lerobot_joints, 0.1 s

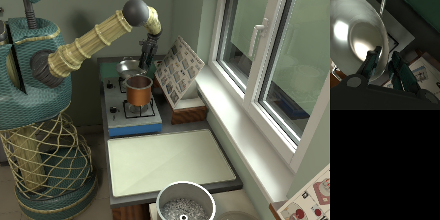R joints 132 24 44 105 -42 -76 132, 638 -92 194, -33 -9 -94, 93 15 -34, 30. Torso joints 556. Base. Camera -41 -1590 1006, 40 72 -57, 89 -46 5
{"j1.pos": 132.0, "j2.pos": 23.9, "j3.pos": 44.2, "j4.pos": 105.1, "j5.pos": -41.6, "j6.pos": -76.3, "j7.pos": 131.6, "grip.pos": 27, "t1.pos": 556.5, "forward.pos": 0.0, "left.pos": 0.0, "turn_left.pos": 0.0}

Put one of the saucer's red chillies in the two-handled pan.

{"j1.pos": 132.1, "j2.pos": 23.8, "j3.pos": 44.2, "j4.pos": 104.8, "j5.pos": -41.3, "j6.pos": -76.7, "j7.pos": 131.4, "grip.pos": 27, "t1.pos": 556.6, "forward.pos": 0.0, "left.pos": 0.0, "turn_left.pos": 0.0}
